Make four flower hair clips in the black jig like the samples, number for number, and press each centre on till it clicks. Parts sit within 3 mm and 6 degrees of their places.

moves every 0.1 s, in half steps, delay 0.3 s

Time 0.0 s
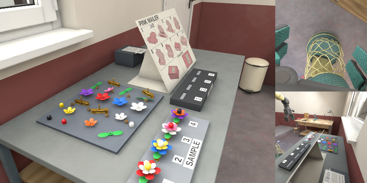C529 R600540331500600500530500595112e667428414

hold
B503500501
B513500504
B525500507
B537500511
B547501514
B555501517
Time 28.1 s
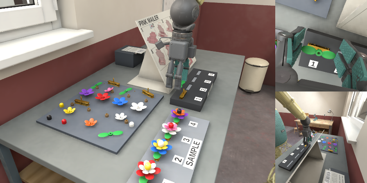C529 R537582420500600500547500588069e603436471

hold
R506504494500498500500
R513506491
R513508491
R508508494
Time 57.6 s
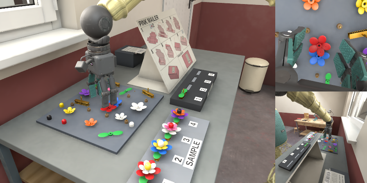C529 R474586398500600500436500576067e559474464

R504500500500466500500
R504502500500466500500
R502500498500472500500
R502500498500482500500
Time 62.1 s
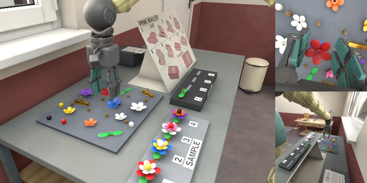C529 R478579398500600500410500544051e562474471

R601498516496504500500e559476551
R601500516e559480549
R603500518496502498500
R603500516496504498500
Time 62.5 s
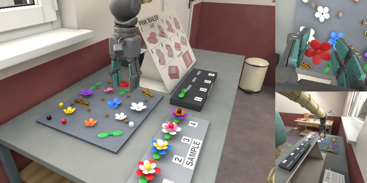C529 R495575401499600497411500547051e573468481

R601502516496504500500e563488548
R599504516496504500500e561494547
R591512515496504498500e554500543
R579520512496504498500
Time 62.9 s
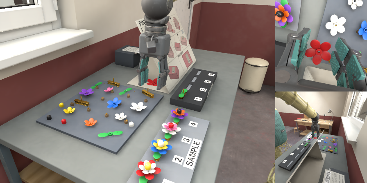C529 R517574405498600494413501549051e587463491

R552524507
R526522503498502500500
R508516500
hold
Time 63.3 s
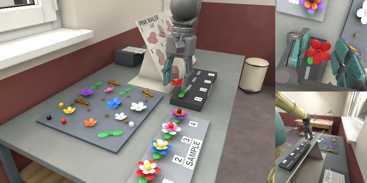C529 R536577408497600491414502551051e599462500

hold
hold
R502500506
R505502514
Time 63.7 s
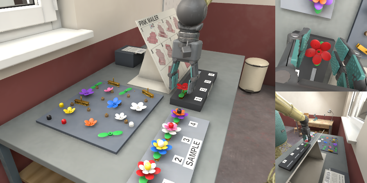C529 R540580409497599490415503552051e599463501

R509504521500498500500
R509506523
R505506518
R503506512e505512514
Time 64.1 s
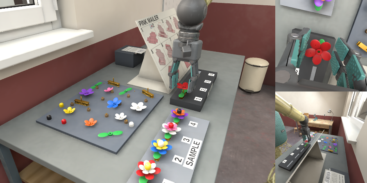C529 R540580411497599490415503552051e601464502

R502506506e500510508
R502508502
R500506498
R500506498
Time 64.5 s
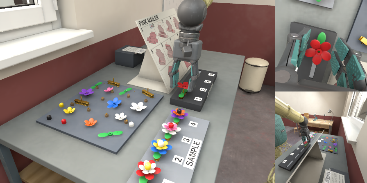C529 R541582414498599490414503551051e603466506

R500506500
R500508500
R500510500
R500514498
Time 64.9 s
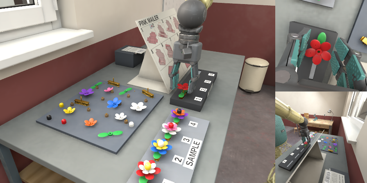C529 R541583414497599490414503551051e603466506

R500514498
R500510500
hold
hold
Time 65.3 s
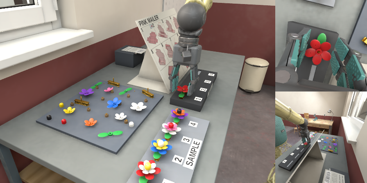C529 R541586414498599490414503551051e601467506

hold
R500500498500500500509
hold
hold
hold
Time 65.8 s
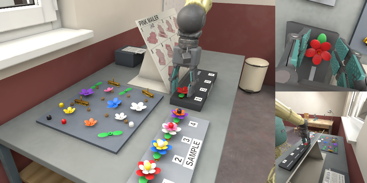C529 R541587415497599490414503551051e601467505

R500492500
R500478500
R498464498500498500500
R492458494500496500500e514494503
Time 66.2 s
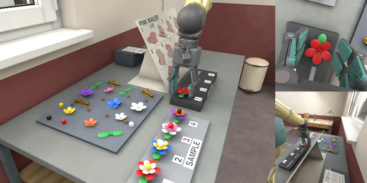C529 R541587414498599490414503551060e601467505

R481460487502488500490e498496494
R465468478504476500500
R450478469504468502500
R438486463504466502500
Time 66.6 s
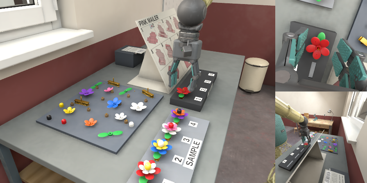C529 R541580414497599490413503550060e604465506

R434492462504464502500
R432496460502464502500e438516465
R432500460502464502500e438520465
R432502460504464502500e438518461
